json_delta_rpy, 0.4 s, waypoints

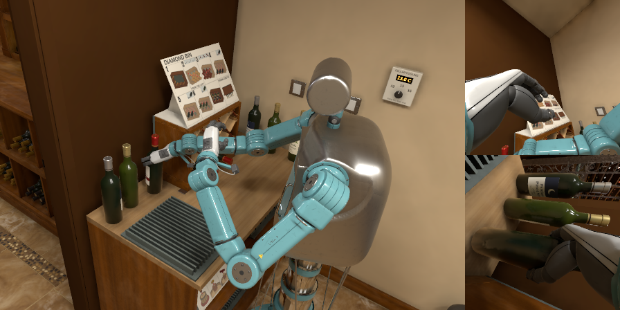R 718 -231 164, 52 -55 -65, 72 69 -1, 58, tips 18 11 124, 22 88 125, 4 81 125. L 373 -22 477, -20 -94 -29, -44 35 -83, 29, tips 15 -25 125, 21 -69 126, 4 -69 125. Base. Camera 171 1024 1053, 13 -84 -52, -97 -21 10

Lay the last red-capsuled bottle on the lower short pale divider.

{"right": {"position": {"x": -50.2, "y": 31.4, "z": 62.0}, "rotation": {"roll": -2.7, "pitch": 3.0, "yaw": 7.4}, "grip": 0.45, "thumb": {"thumb_x": -1.0, "thumb_y": 42.0, "thumb_z": -12.0}, "index": {"index_x": -1.6, "index_y": -30.3, "index_z": -4.8}, "middle": {"middle_x": 0.2, "middle_y": -15.7, "middle_z": -4.0}}, "left": {"position": {"x": -1.9, "y": 0.6, "z": 1.2}, "rotation": {"roll": 0.0, "pitch": -0.1, "yaw": 0.0}, "thumb": {"thumb_x": -0.1, "thumb_y": 0.0, "thumb_z": 0.0}, "index": {"index_x": -0.4, "index_y": -0.1, "index_z": 0.0}, "middle": {"middle_x": 0.0, "middle_y": -0.3, "middle_z": -0.3}}, "base": {"forward": 0.0, "left": 0.1, "turn_left": 0.0}}
